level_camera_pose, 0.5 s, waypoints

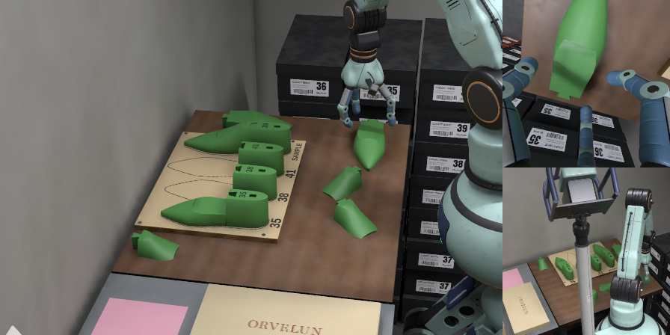R 214 993 1681, 0 100 -1, -93 0 36, 81, tips 0 -73 147, 32 19 147, -31 18 146. Base. Camera 1858, -2 56 83, 100 4 0
R553748670500600499407500536081t500500500i500500500m500500500 B500500500

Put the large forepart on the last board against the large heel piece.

R554760671500600499407500536081
